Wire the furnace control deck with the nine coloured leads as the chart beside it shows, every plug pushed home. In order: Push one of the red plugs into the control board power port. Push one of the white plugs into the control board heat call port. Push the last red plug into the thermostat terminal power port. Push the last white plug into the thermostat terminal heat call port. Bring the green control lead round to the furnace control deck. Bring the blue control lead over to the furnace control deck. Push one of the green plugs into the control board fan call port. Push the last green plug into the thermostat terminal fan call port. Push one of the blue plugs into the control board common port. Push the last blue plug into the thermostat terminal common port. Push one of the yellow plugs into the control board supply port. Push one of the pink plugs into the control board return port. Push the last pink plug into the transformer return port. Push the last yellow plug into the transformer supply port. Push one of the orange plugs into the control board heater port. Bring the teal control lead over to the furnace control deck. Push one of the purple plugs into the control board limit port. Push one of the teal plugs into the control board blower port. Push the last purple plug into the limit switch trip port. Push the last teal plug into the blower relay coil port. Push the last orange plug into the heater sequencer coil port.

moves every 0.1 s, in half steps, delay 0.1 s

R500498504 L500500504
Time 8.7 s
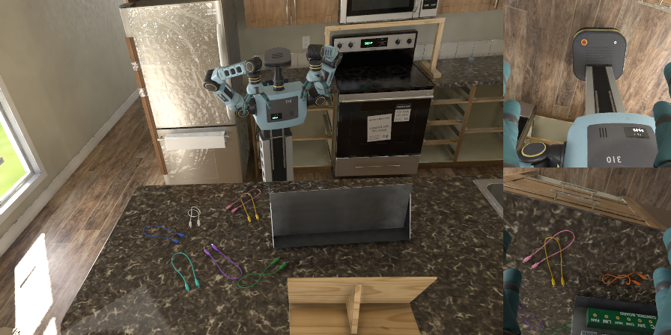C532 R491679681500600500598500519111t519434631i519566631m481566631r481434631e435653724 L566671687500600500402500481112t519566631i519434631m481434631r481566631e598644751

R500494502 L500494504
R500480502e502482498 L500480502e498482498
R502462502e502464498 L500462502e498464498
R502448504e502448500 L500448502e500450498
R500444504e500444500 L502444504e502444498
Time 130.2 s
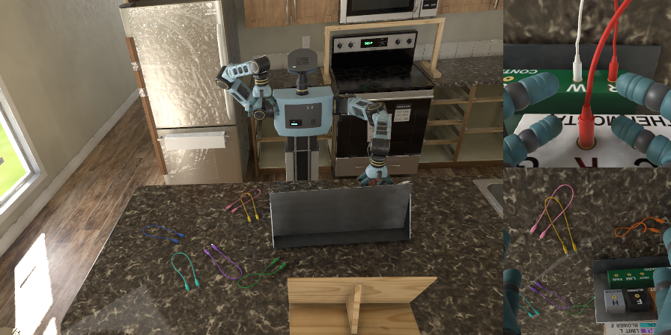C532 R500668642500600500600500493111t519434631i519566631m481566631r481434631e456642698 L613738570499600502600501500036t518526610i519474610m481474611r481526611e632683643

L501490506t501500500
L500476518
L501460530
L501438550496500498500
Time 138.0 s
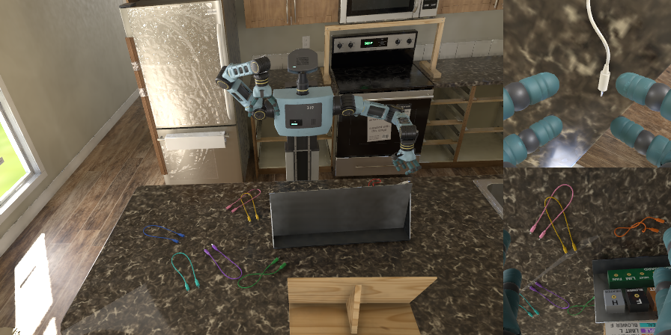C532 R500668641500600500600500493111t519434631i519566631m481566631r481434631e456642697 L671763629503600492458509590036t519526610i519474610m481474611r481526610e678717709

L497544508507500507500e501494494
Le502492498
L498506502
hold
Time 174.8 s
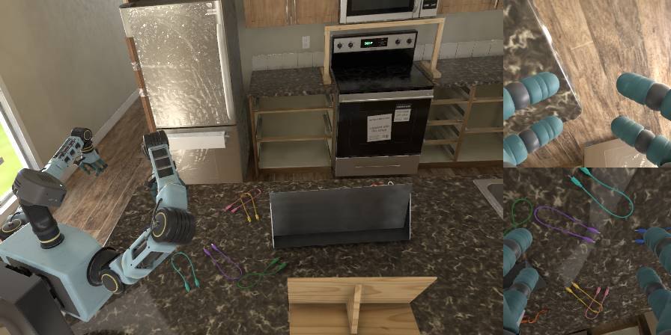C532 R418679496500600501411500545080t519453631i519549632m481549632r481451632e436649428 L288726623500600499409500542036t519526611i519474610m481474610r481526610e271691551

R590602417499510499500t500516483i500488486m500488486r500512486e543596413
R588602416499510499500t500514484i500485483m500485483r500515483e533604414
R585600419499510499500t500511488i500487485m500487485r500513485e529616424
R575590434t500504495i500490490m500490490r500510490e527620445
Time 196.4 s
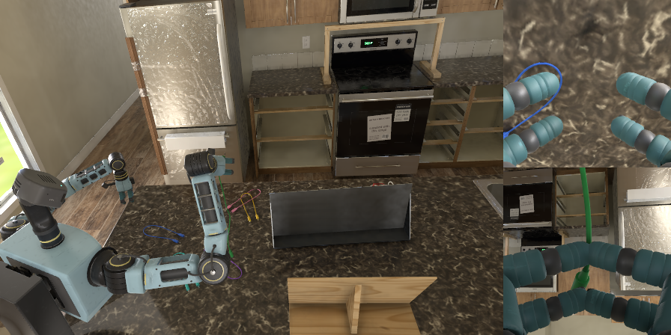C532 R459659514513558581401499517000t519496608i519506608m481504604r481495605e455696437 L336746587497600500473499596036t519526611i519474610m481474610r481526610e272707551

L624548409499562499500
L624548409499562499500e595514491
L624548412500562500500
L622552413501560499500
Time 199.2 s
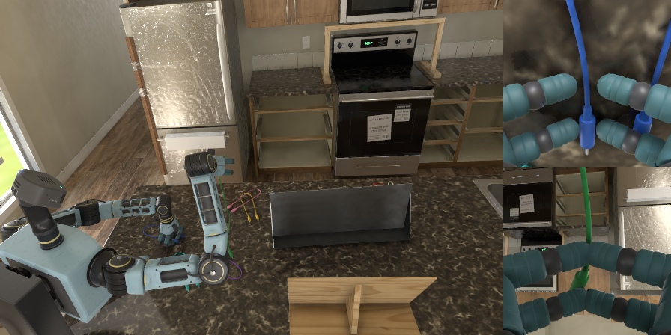C532 R459659514513558581401499517000t519496608i519506608m481504604r481495605e455696438 L385783556498600502550500587011t519513608i519487608m481487607r481514607e311720540

Lt500496501i500504501m500498502r500502502
Lt500496501i500504501
Lt500495501i500504501
Lt500496501i500504501
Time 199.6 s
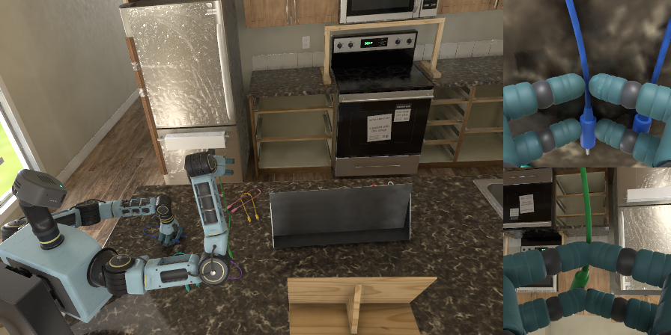C532 R460659514513558581401499517000t519496608i519506608m481504604r481495605e455696438 L385783556498600502550500587000t519508608i519491608m481489607r481513607e311720540

Lt500496501i500504501
Lt500498498i500504497m500503499r500497499
Lt500493494i500512491m500512493r500488493
Lt500488488i500519482m500518485r500482485
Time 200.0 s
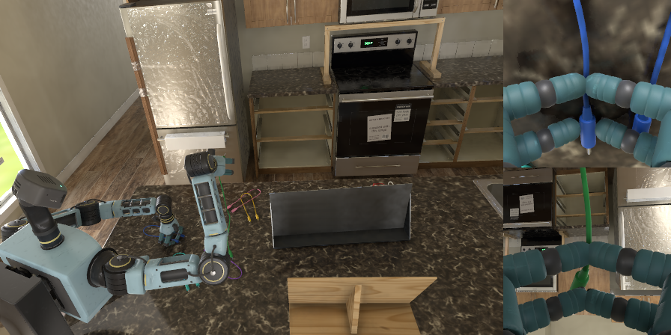C532 R460659514513558581401499517000t519496608i519506608m481504604r481495605e455696438 L385783556497600502550500587000t518506609i519492609m481488608r481514608e312720539

Lt500487488i500520481m500518484r500481484
Lr500483485
Li500518483m500517486
Lr500483487
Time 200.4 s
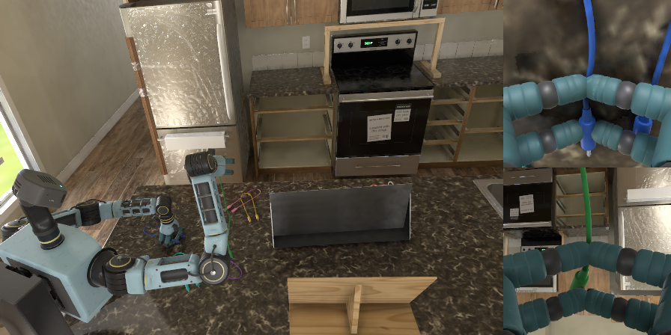C532 R460659514513558581401499517000t519496608i519506608m481504604r481495605e455696438 L385783556497600502550500587000t519505607i519494607m481490606r481511605e312720539

hold
hold
hold
hold
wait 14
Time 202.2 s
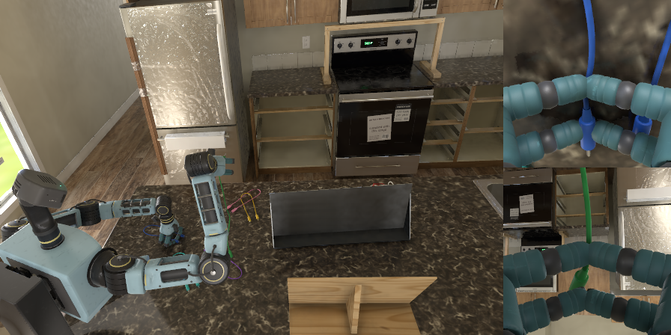C532 R460659514513558581401499517000t519496608i519506608m481504604r481495605e455696438 L385783556498600502550500587000t519505607i519494607m481490606r481511606e311720539

hold
hold
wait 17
L496500499
L496488499
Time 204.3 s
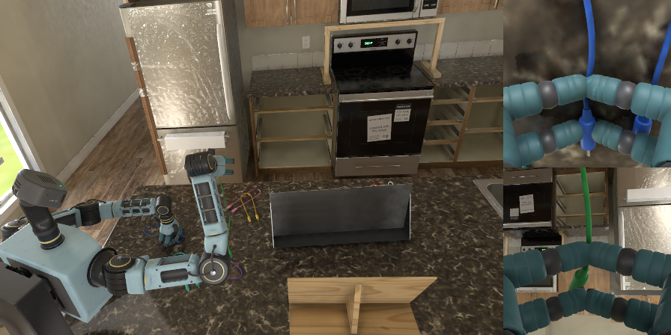C532 R460659514513558581401499517000t519496608i519506608m481504604r481495605e455696438 L385783556498600502550500587000t519505607i519494607m481490606r481511606e311720539

L494460500500496500500r500483486
L490428501499492499500m500517485
L480394500497482494500e472460528
L469372503496470490500
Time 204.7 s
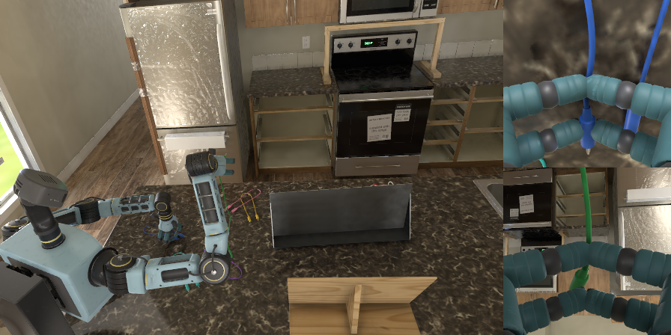C532 R460659514513558581401499517000t519496608i519506608m481504604r481495605e455696438 L385777556498600501547500588000t519505607i519494607m481490607r481510606e310719541

L458358505493456484500
L446352508493446479500
L436354512493442476500
L425360515493444473500
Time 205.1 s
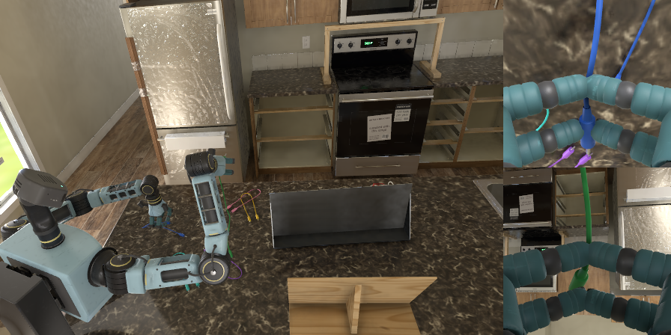C532 R460659514513558581401499517000t519496608i519506608m481504604r481495605e455696437 L379755557507600499525499597000t519505607i519494607m481490607r481510606e301713547

L414368521495450472500
L402376526497454472500
L395384530499460470500
L391388535500462472500e381478499
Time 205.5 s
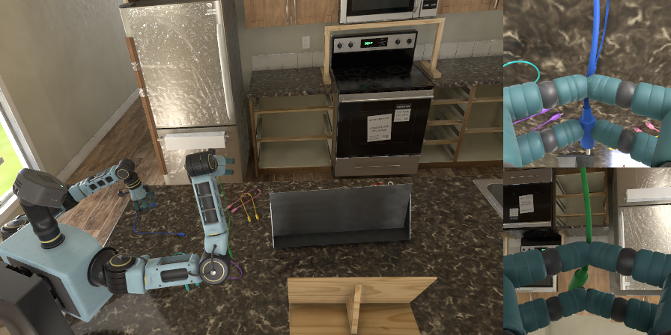C532 R460659514513558581401499517000t519496608i519506608m481504604r481495605e455696437 L366734560524597502497499600000t519505607i519494607m481490607r481510606e284709551

L388390535503464472500e385474492
L388390535504464470500e390470485
L388390535506464472500
L389390536507464470500
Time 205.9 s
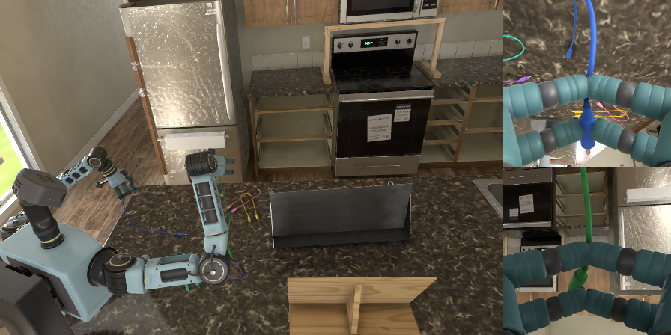C532 R460659514513558581401499517000t519496608i519506608m481504604r481495605e455696437 L349716566538592510477499597000t519505607i519495607m481490607r481510606e265706550

L388390537509464472500
L388392537512464472500
L388390537513464473500
L391390537513464473500
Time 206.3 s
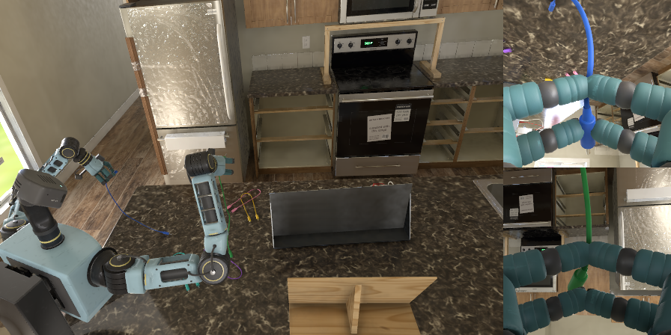C532 R459659514513558581401499517000t519496608i519506608m481504604r481495605e455696438 L332699573549584523458499591000t519505608i519495607m481490607r481510606e249702545

L391390537516464473500
L392390539517464475500
L391390540519462476500
L392390539520464478500
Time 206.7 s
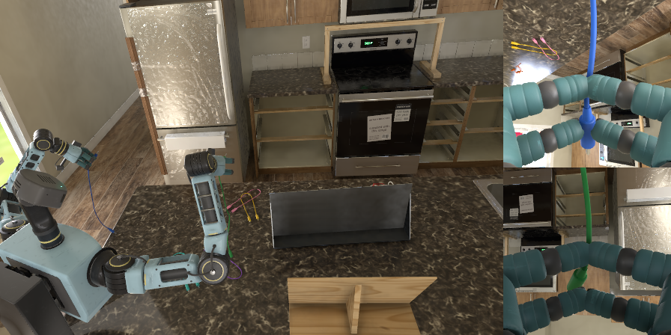C532 R459659514513558581401499517000t519496608i519506608m481504604r481495605e455696438 L315681580555574540441500581000t519505608i519495607m481490607r481510606e238698538

L398396536521466479500
L406406533520468480500
L425424526517474486500
L445444518513480490500
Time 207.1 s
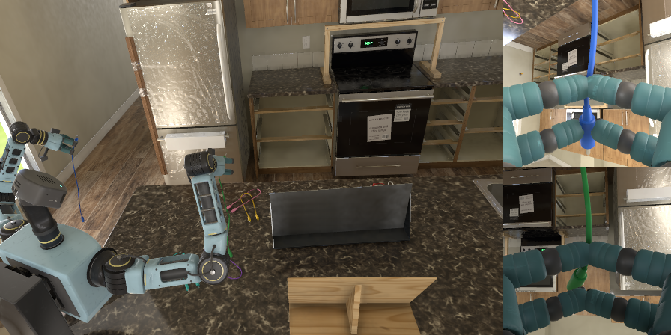C532 R459659514513558581401499517000t519496608i519506608m481504604r481495605e455696438 L299665586554562557427500569000t519505608i519495607m481490607r481510606e233694534

L467466510
hold
hold
hold
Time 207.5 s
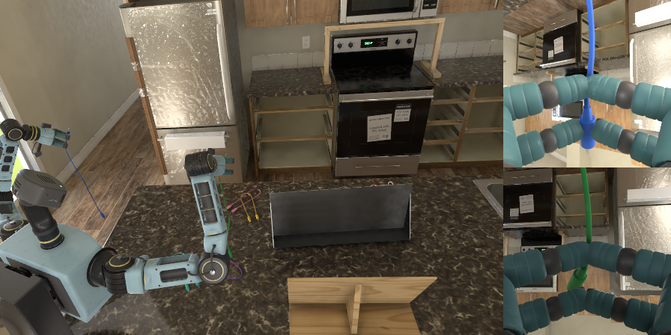C532 R459659514513558581401499517000t519496608i519506608m481504604r481495605e455696438 L294659589552558563423499564000t519505608i519495607m481490607r481510606e232693533

L497498497
hold
hold
hold
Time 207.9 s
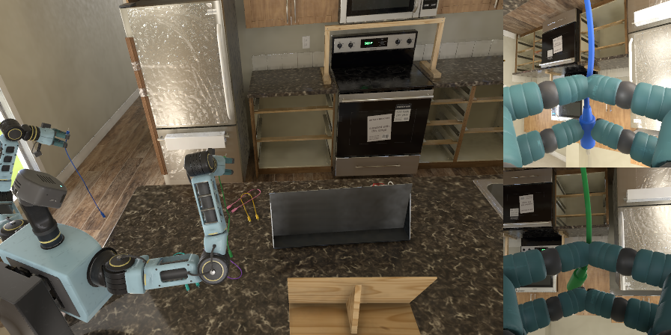C532 R459659514513558581401499517000t519496608i519506608m481504604r481495605e455696438 L294659589551558563423499563000t519505608i519495607m481490607r481510606e232693533

L497500497
hold
hold
hold
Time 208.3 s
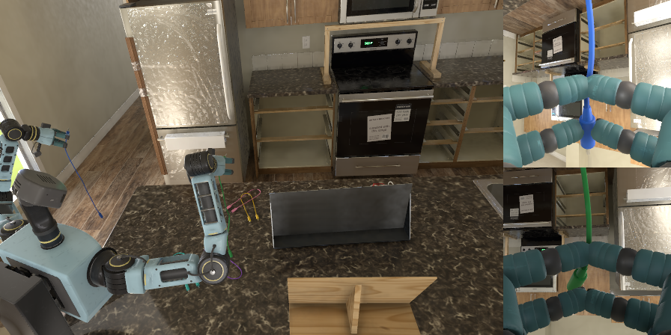C532 R459659514513558581401499517000t519496608i519506608m481504604r481495605e455696438 L293659589551558563423499563000t519505608i519495607m481490607r481510606e232693533

hold
hold
hold
hold
